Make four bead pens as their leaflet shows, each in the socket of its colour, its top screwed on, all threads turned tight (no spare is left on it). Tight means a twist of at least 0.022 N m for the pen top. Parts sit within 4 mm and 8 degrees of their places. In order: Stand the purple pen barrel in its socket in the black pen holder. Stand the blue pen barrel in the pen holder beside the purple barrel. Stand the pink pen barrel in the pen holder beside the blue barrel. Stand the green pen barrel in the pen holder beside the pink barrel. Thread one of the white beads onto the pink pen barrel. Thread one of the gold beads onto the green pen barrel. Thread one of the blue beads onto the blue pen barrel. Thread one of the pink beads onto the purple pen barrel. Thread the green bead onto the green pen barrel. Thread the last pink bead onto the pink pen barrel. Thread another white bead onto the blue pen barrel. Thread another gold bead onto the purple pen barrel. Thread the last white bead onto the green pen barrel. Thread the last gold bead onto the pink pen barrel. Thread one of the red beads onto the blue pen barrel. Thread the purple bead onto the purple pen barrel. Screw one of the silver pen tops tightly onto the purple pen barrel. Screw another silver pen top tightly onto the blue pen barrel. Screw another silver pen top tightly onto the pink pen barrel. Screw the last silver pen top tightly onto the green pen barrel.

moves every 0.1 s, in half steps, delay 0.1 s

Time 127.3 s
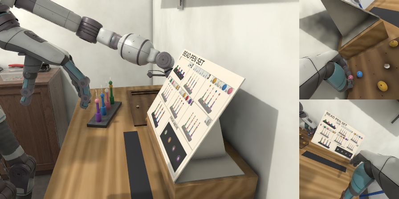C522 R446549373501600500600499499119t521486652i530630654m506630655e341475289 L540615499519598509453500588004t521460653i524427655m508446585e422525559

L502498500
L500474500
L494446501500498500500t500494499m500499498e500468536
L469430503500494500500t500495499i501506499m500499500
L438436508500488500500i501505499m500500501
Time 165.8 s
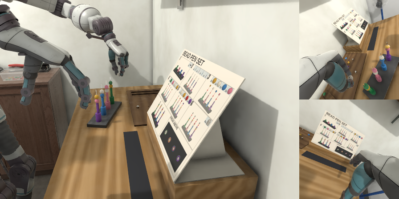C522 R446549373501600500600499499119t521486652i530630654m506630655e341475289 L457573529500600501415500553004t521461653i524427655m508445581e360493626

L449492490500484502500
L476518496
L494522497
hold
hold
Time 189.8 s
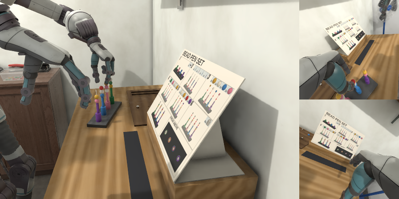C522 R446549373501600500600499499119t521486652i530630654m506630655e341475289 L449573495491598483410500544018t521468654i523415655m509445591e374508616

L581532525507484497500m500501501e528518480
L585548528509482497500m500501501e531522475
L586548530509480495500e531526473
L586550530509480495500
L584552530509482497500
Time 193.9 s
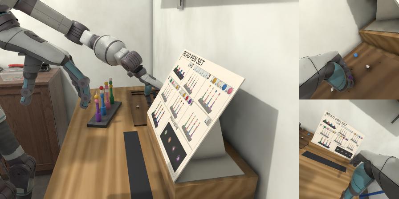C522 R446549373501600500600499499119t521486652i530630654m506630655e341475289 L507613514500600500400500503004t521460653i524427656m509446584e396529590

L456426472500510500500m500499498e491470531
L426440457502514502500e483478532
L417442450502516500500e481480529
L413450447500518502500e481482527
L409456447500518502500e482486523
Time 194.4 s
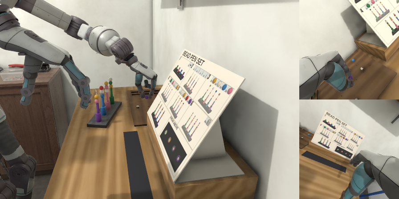C522 R446549373501600500600499499119t521486652i530630654m506630655e341475289 L492596505501600501401501514004t521460653i524427656m509445581e392523598

L410454445500518502500e487486520
L412452445500518502500
L410452445499518504500
L410450445500518502500
L411452447500520502500
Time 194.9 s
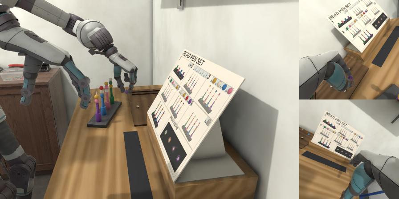C522 R446549373501600500600499499119t521486652i530630654m506630655e341475289 L469584491500600500404500529004t521460653i524427656m509445581e388520602

L411454447500520502500e504490503
L412454445500518502500e511490498
L413454447500518502500
L432474456500514502500
L460506475502508502500
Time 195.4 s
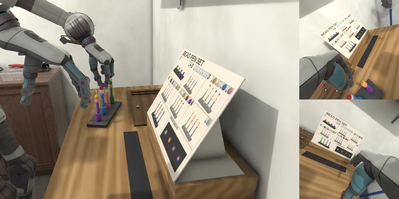C522 R446549373501600500600499499119t521486652i530630654m506630655e341475289 L446571478501600500411501545004t521460653i524427656m509445581e389520601

L482522489
L494514497500502502500
hold
hold
L500500500
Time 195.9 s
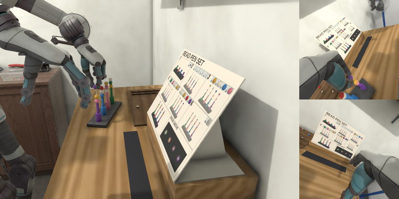C522 R446549373501600500600499499119t521486652i530630654m506630655e341475289 L443574476500600501412500547004t521460653i524427656m509445581e389521601

L502502500
L502508500500500502500
L502512500
L500512500
L500508500
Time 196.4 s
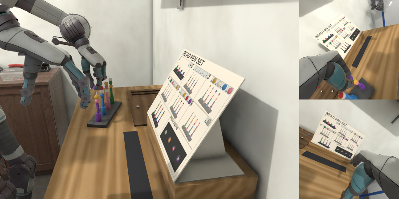C522 R446549373501600500600499499119t521486652i530630654m506630655e341475289 L443576476499600500412499547004t521460653i524427656m509445581e389522600

hold
hold
hold
L500518500
L500534500
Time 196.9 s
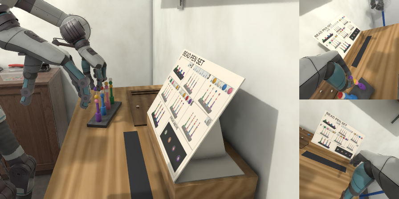C522 R446549373501600500600499499119t521486652i530630654m506630655e341475289 L443577476499600500412499547004t521460653i524427656m509445581e388523600

L498528500
Lt503492498
L500500500
hold
Lt502494499i501506498
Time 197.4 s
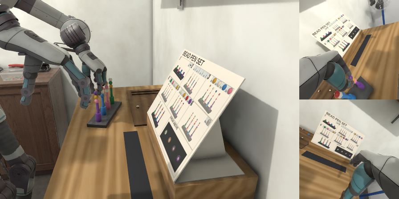C522 R446549373501600500600499499119t521486652i530630654m506630655e341475289 L443581476499600500412499547004t522460653i524427656m509445581e387524600

Lt500498500i500502500
L500500500500502500500t499500500i500499500
L500500500500500500500t500501500
L500502500500496500500i500499500
Lt500501500i500499500
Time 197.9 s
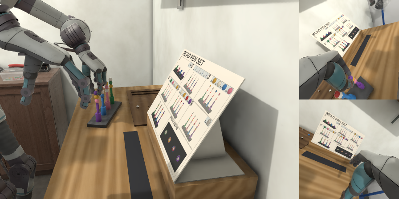C522 R446549373501600500600499499119t521486652i530630654m506630655e341475289 L443581476499600500411499546007t522462654i524425656m509445581e387524600

L500500500500500500500t500503500i499497500
Lt500506499i499493499m500500503
L502500500500502500500t500508499i499491499m500502505
Lm500502506
L500500500t500502500m500501505
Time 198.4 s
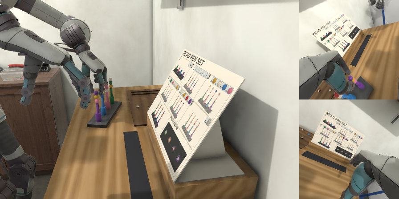C522 R446549373501600500600499499119t521486652i530630654m506630655e341475289 L443581476499600500412499547018t521470653i523416655m509447586e387524600

L498494500t500499500m500501504
L500470500m500500503
L500442500m500500503e515474505
L500434500t500499500m500499502e519470505
L500444498500500500500m500499502e516476503
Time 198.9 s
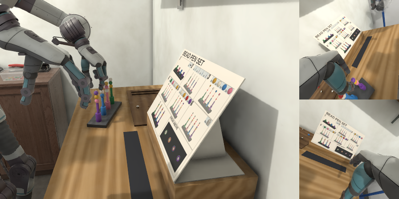C522 R446549373501600500600499499119t521486652i530630654m506630655e341475289 L443571476499600500412499547018t522469653i523415655m509447591e390520601

L500470500e510488502
hold
hold
L502498500
hold
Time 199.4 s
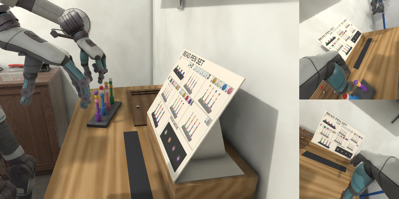C522 R446549373501600500600499499119t521486652i530630654m506630655e341475289 L443568476499600500412499547017t522468653i523415655m509446592e391519601

hold
Lt500501500i500498500m500499501
Lt499511502i500488502m499498511
Lt499526503i505472502m498483541
Lt500536500i509463499m498454556
Lt501533497i507474498m501432545
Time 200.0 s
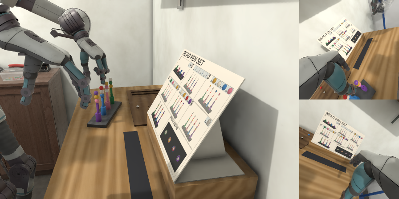C522 R446549373501600500600499499119t521486652i530630654m506630655e341475289 L443568476499600500412499547066t521493656i527386657m507429636e391519601

Li506484496m502444518
Lm502469502
Lt500503499m501488499
Li501499500
hold
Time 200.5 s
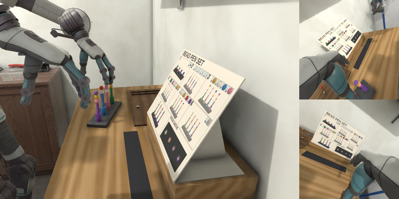C522 R446549373501600500600499499119t521486652i530630654m506630655e341475289 L443567476499600500412499547119t521513652i533370653m509370654e391519601

hold
hold
hold
L523514506500488500500t500494501i500504501m500502500
L550528514500476500500t500490501i500508501m500505500
L572542520500466500500t500488501i500510500m500509500
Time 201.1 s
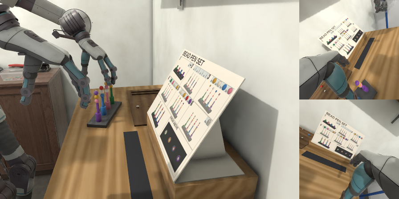C522 R446549373501600500600499499119t521486652i530630654m506630655e341475289 L448570477499600500408499539114t522508653i533375655m509372654e391520599

L583548524500460500500t500489500i500509500m500510500
L589552525500458498500t500490500i500509500m500510500e516530466
L591548525500458498500t500490500i500510500m500510500e520528463
L591550525502456498500t500489500i500511500m500511500e521530457
L589552525500456498500t500489500i500510500m500511500e522534453
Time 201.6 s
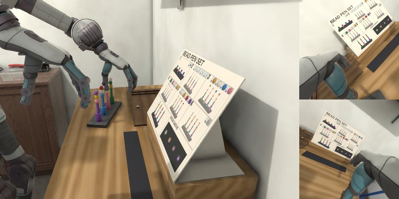C522 R446549373501600500600499499119t521486652i530630654m506630655e341475289 L471583484498600500400498503080t522491653i533392655m509389654e396528590

L589550525501456496500t500489500i500510500m500511500e525532449
L589552525502456498500t500490500i500510500m500511500e525532445
L593548525503458496500t500491500i500511500m500511500e528528440
L591550525503458496500t500492500i500511500m500511500e530526438
L587554524500458498500t500492500i500511500m500510500e531528434
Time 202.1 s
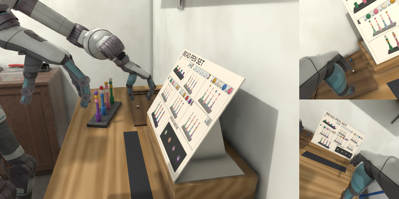C522 R446549373501600500600499499119t521486652i530630654m506630655e341475289 L494596490498600500406498465047t522475653i533409655m509407654e403536576

L582552522500460498500t500491500i500511500m500510500e529524434
L558550516503472496500t500491500i500505500e519518446
L529550507503486496500t500497500i500504500m500505500e508518465
L510534504t500497500m500504500
L502514500500498498500t500499499i500503499m500502499
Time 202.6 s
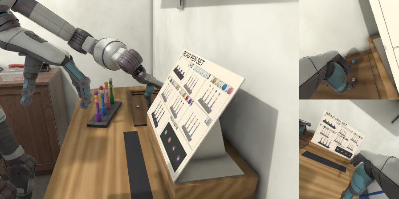C522 R446549373500600500600500499119t521486652i530630654m506630655e341475289 L507609494498600500416499446027t522466653i533419655m509418655e407541565

L502498500t499500500i500501500m500501500
Lt499500500
L500504500t500496500i500502500m500502500
L500516500t500499500i500499500m500501500
L498528500500500498500i500499500
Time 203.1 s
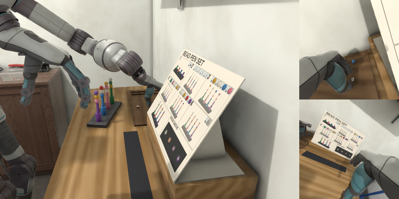C522 R446549373501600500600499499119t521486652i530630654m506630655e341475289 L507610494499600500416499445022t521463653i533421655m509420654e407541564

L496532499
L498528500
L500516500
hold
hold
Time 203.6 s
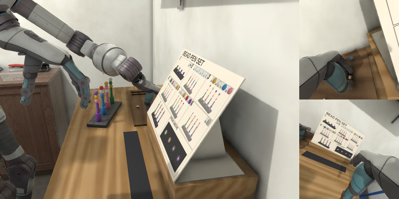C522 R446549373501600500600499499119t521486652i530630654m506630655e341475289 L507615494500600500416500445024t521464653i533420655m509420654e405543563

Lt500499500i500502500m500501500
Lt500496500i500505500m500505500
Li500505500
Lt500496500i500506500m500505500
Lt500495500i500505500m500505500
Li500506500m500505500
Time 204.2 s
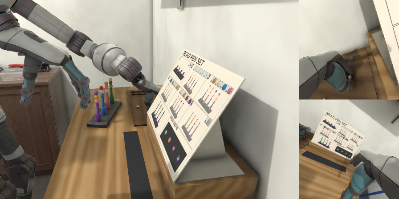C522 R446549373501600500600499499119t521486652i530630654m506630655e341475289 L507615493500600500416500445014t521461653i533427655m509426654e405543563

Lt500494500i500506500m500505500
Lt500494500i500506500m500505500
Lt500493500i500505500m500505500
Lt501497499i500502499m500500499
Lt501494498i499502499m500501499
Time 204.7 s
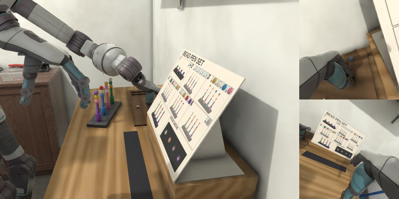C522 R446549373501600500600499499119t521486652i530630654m506630655e341475289 L507615493500600500416500445004t521458654i534434655m509432655e405543563

Lt501490496i499503498m500503498
Lt501488496i499504498m500504498
Lt501490497
Li499505499m499505498
hold
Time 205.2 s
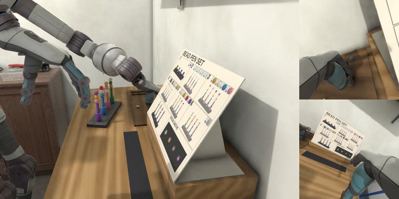C522 R446549373501600500600499499119t521486652i530630654m506630655e341475289 L507615494500600500416500445002t521456653i534434655m509432654e405543563

hold
L500474500
L494446497e508480515
L473428492500502500500e504476527
L444432485500506502500e492484533
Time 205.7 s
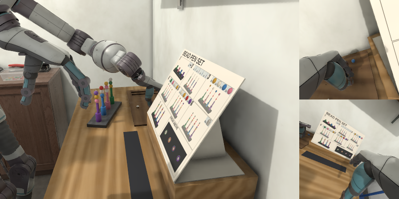C522 R446549373501600500600499499119t521486652i530630654m506630655e341475289 L505606493500600500416500446001t521455653i534435655m508432654e406540566

L422442479500508502500e482494534
L415446476500508500500e481496531
L409452475502506502500e481496527
L407454475501506504500e484498524
L411450473500508502500e487498520
